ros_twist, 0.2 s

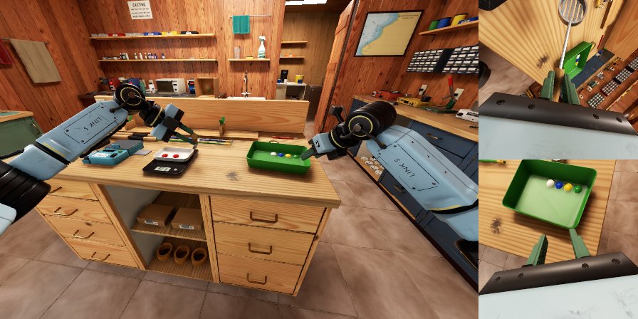R 613 -160 120, 59 28 -76, 42 -91 -1, 44. L 605 248 159, 40 -62 -67, 62 -35 70, 17. Camera 111 13 378, 86 12 -50, 14 -99 0

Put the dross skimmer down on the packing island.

right_twist: {linear: {x: -0.054, y: 0.075, z: 0.014}, angular: {x: -0.10, y: 0.14, z: 0.07}}
right_gripper: {position: 0.044}
left_twist: {linear: {x: -0.007, y: -0.100, z: -0.038}, angular: {x: 0.66, y: -0.02, z: -0.16}}
left_gripper: {position: 0.000}
